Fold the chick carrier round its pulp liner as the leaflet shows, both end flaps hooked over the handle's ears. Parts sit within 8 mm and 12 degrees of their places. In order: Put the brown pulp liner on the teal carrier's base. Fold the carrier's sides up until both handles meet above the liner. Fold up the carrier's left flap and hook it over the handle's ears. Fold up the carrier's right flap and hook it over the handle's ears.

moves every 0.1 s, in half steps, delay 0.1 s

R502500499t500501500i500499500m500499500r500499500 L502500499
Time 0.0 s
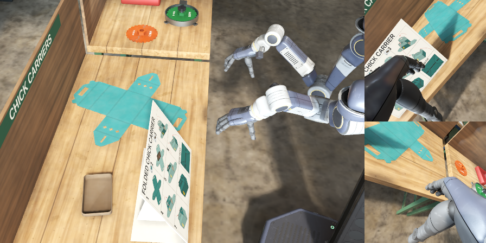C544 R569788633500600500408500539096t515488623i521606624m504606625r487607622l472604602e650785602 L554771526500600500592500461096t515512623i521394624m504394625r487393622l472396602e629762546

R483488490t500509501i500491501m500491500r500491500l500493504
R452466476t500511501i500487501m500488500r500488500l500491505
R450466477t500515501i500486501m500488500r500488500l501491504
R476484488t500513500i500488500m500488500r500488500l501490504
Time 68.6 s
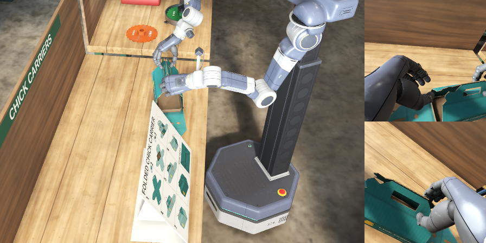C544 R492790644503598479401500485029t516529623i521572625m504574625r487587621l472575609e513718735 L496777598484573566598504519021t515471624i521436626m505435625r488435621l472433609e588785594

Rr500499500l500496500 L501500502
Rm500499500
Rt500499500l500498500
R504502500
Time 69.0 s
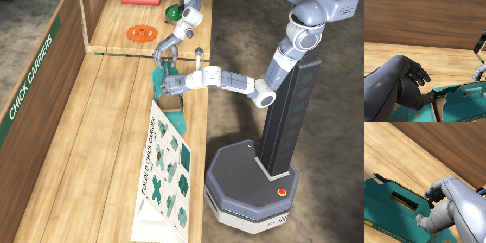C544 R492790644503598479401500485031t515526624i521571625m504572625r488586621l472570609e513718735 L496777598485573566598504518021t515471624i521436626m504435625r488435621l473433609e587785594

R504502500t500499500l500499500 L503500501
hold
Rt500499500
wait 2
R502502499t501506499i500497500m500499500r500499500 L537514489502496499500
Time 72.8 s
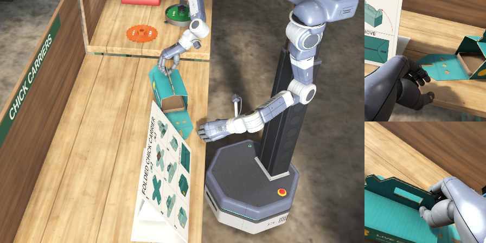C544 R493800644488596476402484486000t516544621i522557624m505558623r488562621l472561609e515731735 L532819580473571566593500538021t515471624i521436626m504435625r488435621l473433609e630789603

hold
R502502499500500500500
R503480501496500502500r500498499
R504454505493500503500e508476519
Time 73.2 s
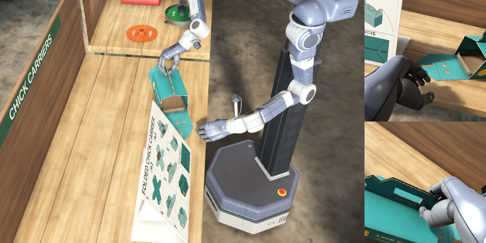C544 R493800644488596476402484486000t515544621i522557624m504558623r488560621l473562609e515732735 L532819580473571566593500538021t515471624i521436626m504435625r488435621l473433609e630789603

R508440514491496504500e517460536
R509436529489494505500t501513495m500493497r500499500e533452554
R515442542489490505500l499501500e552450570
R519454553491486504500e571446579
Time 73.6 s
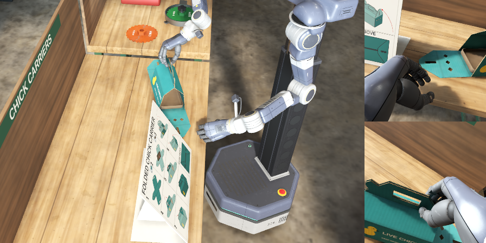C544 R494788647486594469403480485000t515543622i521556623m504557623r488559620l474561609e519724742 L532820580473570566593500538021t515471624i521436626m504435625r488435621l473433609e630789603

R521470558493484503500t502515494r500499500e584448574
R522482554496484502500e581450562
R515492533498490501500e550468534
Re517492510
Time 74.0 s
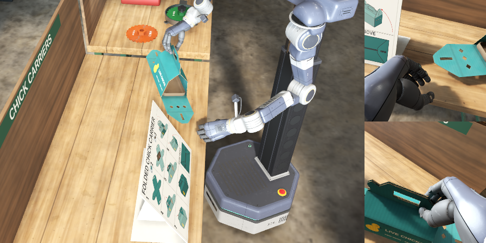C544 R498780659487592463406477475000t515542622i521556623m504557623r488558620l473562609e536712758 L532819580473571566593500538021t515471624i521436626m504435625r488435621l473433609e630789603

hold
hold
hold
hold
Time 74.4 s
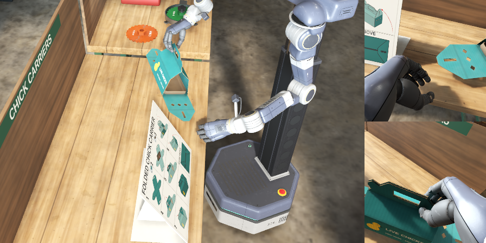C544 R499780660488592462406477474000t515542622i521556623m504557623r488558621l473562609e538711759 L532819580473571566593500538021t515471624i521436626m504435625r488435621l473433609e630789603

R501500502
R498500501
hold
R502500499
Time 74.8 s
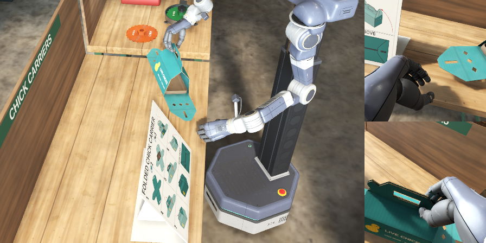C544 R499780660488592462406477474000t515542622i521556623m504557623r488558621l473562609e539711759 L532819580473571566593500538021t515471624i521436626m504435625r488435621l473433609e630789603

hold
hold
Re506512504
Re518536512
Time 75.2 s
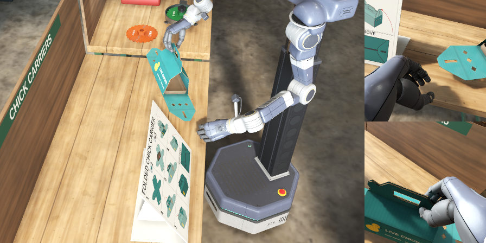C544 R499780660488592462406477474000t515542622i521556623m504557623r488558621l473562609e538711759 L532819580473571566593500538021t515471624i521436626m504435625r488435621l473433609e630789603

Re528554515
Re531560513
Re532560511
Re531556507 L500500500
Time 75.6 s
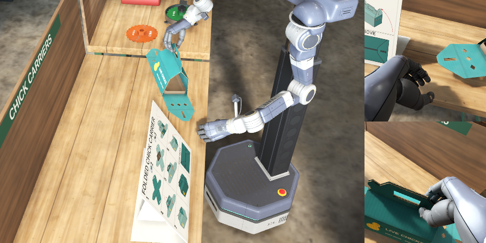C544 R499780660488592462406477474000t515542622i521556623m504557623r488558621l473562609e544721762 L532819580473571566593500538021t515471624i521436626m504435625r488435621l473433609e630789603

R500500500502498495500e504512500 L496502506
R496498500506494487500e476460495 L494502511
R495498498506494483500 L492502512
R494498496506494483500 L490502513
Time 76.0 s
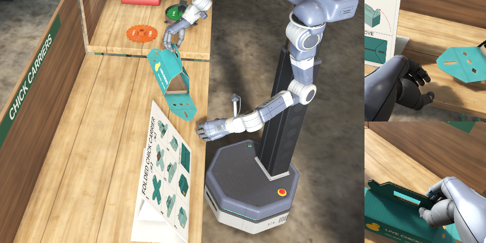C544 R498780660493593464406482472000t515542622i521556623m504557623r488558621l473562609e545724762 L531820581473571566593500538021t515471624i521436626m504435625r488435621l473433609e631789603

R495498498507494484500i499488496m501493497r500499500 L490502513
R495496498505494485500 L492502512
hold
R500498500501500497500 L499502503
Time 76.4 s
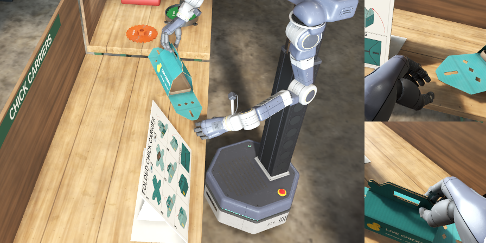C544 R497780660507594468406495467000t516542622i522556624m505556623r488557621l473562609e537709758 L529820584473571566593500538021t515471624i521436626m504435625r488435621l473433609e631789603

hold
R503500501500500500500
hold
Rt502517493i498488495r500499500
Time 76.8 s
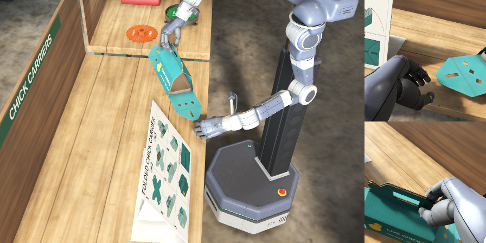C544 R497779660508594468406497467000t516542622i522556624m505556623r488557621l473562609e537708757 L529820584473571566593500538021t515471624i521436626m504435625r488435621l473433609e631789603

hold
hold
hold
R504492500494498496500 L495502493500504500500
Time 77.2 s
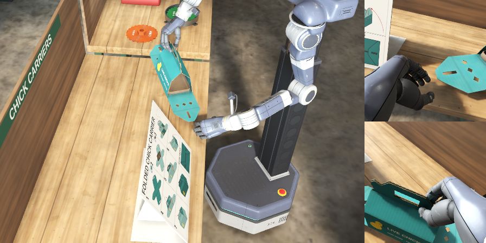C544 R497779660508594468406497467000t516542623i520556624m505556623r488556621l473562609e537708757 L529820584473571566593500538021t515471624i521436626m504435625r488435621l473433609e631789603

R509486501488496492500e513460501 L488502492500506500500
R507488501491496493500e511462500 L484500502500504500500
R504494500 L482502518
L481500538498502501500
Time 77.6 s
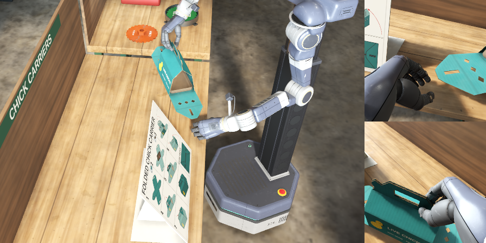C544 R498777660513592463406499465000t516542623i519556624m505555623r488556621l473562609e539702758 L526820584475570567594500535021t515471624i521436626m504435625r488435621l473433609e627789602

R502504499 L482500551
R504520498 L486498545
R504536498502500499500 L491498532
R502548499 L495496519
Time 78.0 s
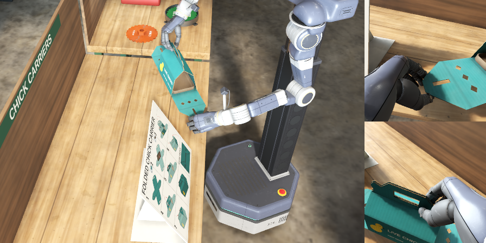C544 R499779659513592463407499464000t516542623i519556624m505555623r488556621l473562609e538704758 L522820593476571566594500534021t515471624i521435626m504435625r488435621l473433609e629789601

R500554500 L497492510
R501556502499500503500t501516493i501487494r500499500 L499488507
R503554501 L498482512
R504548498500500504500 L496470517
